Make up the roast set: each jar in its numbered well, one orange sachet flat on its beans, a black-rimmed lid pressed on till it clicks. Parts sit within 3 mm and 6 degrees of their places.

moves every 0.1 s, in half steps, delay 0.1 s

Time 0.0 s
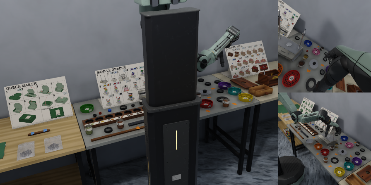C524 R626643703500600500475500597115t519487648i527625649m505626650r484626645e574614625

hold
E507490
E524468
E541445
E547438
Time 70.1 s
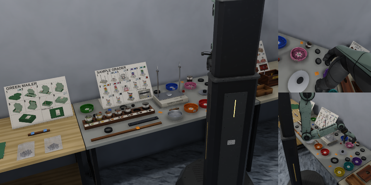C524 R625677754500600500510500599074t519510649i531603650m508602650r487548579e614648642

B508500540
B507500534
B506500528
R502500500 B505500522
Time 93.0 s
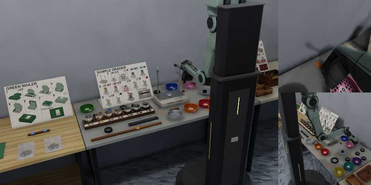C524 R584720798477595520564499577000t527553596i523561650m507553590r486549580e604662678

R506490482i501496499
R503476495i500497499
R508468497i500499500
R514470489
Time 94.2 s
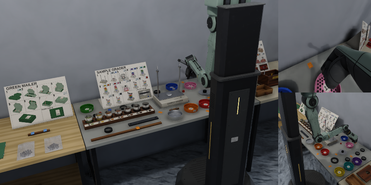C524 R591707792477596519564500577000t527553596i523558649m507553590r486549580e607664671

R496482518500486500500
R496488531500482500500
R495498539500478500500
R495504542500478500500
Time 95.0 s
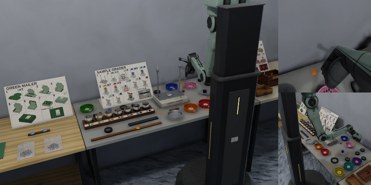C524 R589707803474596512543500590000t527553596i523558649m507553590r486549580e607661682

hold
hold
hold
R487516503
R472530507
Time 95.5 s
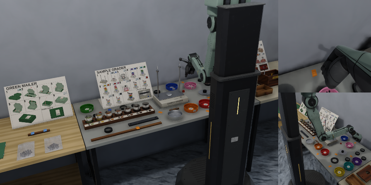C524 R589707804473595512542500591000t527553596i523558649m507553590r486549580e607661683

R469538509
R472538509
R482538504
R496532501
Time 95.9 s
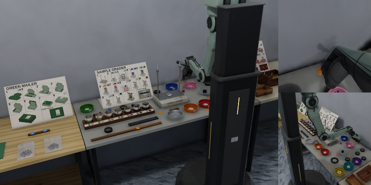C524 R582716806473596512542500591000t527553596i523558649m507553590r486549580e605660685

R500522500
R500512500
hold
R499512496
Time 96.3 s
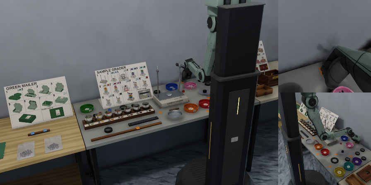C524 R582719806473595513542500591000t527553596i523557649m507553590r486549580e605660686

R505512483
R509512470
R513512462
R513510462
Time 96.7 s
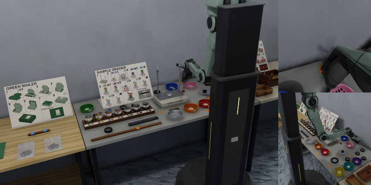C524 R583719804473595513542499591000t527553596i523557649m507553590r486549580e605661683

R513506465
R511502469
R508490481
R503474495
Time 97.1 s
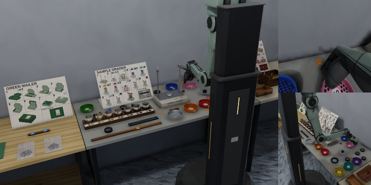C524 R585720796473595513542500591000t527553596i523558649m507553590r486549580e607663675

R509466498
R516468495
R521470491
R523470490
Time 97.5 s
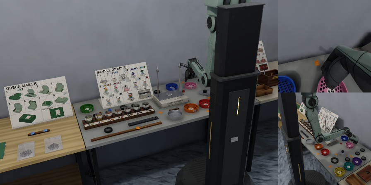C524 R588713795473595513542500591000t527553596i523558649m507553590r486549580e608664673

R521474491
R516480495
R509490498
R502496499
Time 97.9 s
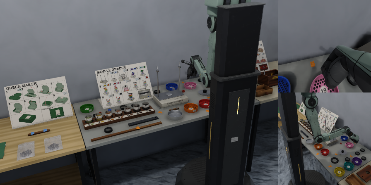C524 R592708793473595513542500591000t527553596i523558649m507553590r486549580e609664672

hold
R500500500
R500500500500498497500
R500498500503494495500
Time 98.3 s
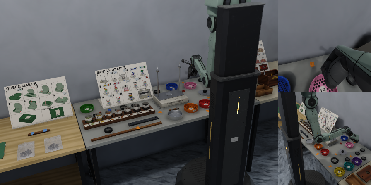C524 R592707793473595512542500591000t527553596i523558649m507553590r486549580e609664672

R496494501507492489500
R490488503511488481500
R485482507511484476500
R477484513511486471500
